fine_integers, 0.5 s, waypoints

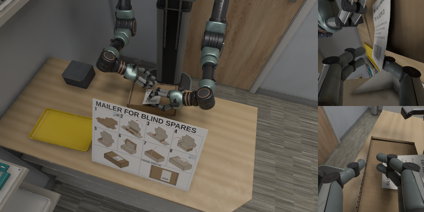R 461 -17 101, -14 85 -51, 97 23 11, 20, tips 0 -19 145, 12 18 146, -12 18 147. L 581 7 113, -3 -93 -38, 30 35 -89, 20, tips 0 19 145, 12 -18 147, -12 -18 146. Base. Camera 1099 123 905, -53 -9 -84, -19 98 1
46101,-1673,10134,-13368,-18084,-8842,1961,0,-1878,14546,1151,1798,14637,-1152,1788,14718,58086,749,11322,4017,24634,-16685,2028,0,1919,14500,1152,-1808,14671,-1152,-1828,14640,0,0,0

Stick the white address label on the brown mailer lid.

46131,-1672,10103,-13365,-18055,-8826,1953,0,-1836,14534,1151,1798,14641,-1152,1750,14638,55590,-41,10908,3427,25430,-16279,2097,0,1935,14483,1152,-1821,14660,-1151,-1827,14645,0,0,0
